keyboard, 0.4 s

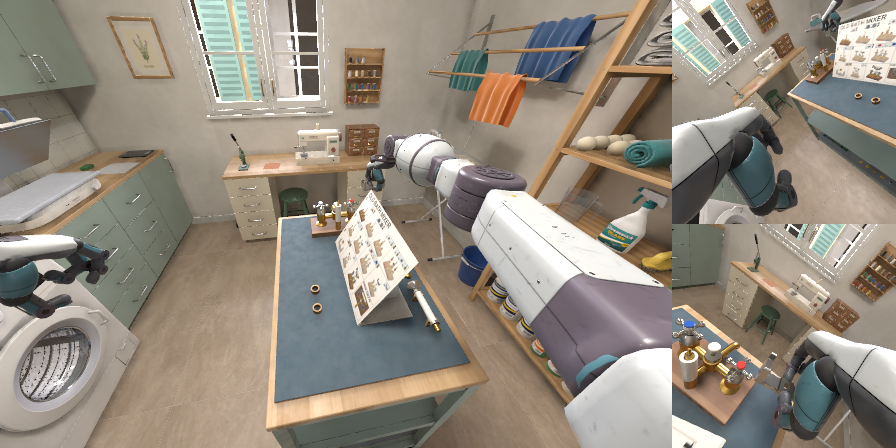R 173 479 934, 0 100 -1, -30 1 95, 9, tips 24 36 133, 27 75 135, 9 55 79. L -495 364 272, 0 100 -1, -12 -1 -99, 17, tips 24 -32 133, 25 -85 135, 8 -54 93. Base. Camera 707, 0 59 81, 100 0 0

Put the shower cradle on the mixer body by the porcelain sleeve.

R> a83 r38 s26 e3 x9
